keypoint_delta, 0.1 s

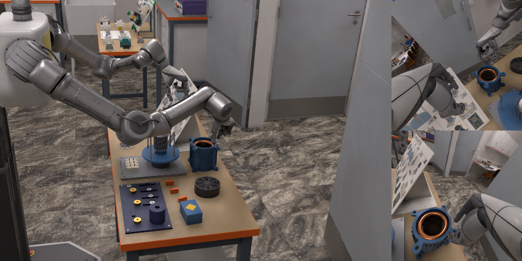R 115 812 1648, -22 97 14, 55 0 83, 16, tips 15 26 134, 17 69 134, 7 47 79, -11 44 71. L -54 708 1815, 1 99 -12, -100 0 -10, 23, tips 14 -23 134, 17 -78 135, 6 -46 80, -11 -43 71. Base. Camera 963, 2 43 90, 100 -4 0

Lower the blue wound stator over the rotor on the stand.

R501512500501501500502500500t500502500i500501501m500500501r500499500 L508516485513500491502500502t501498500i500503500m500500500r500500500 B500500500
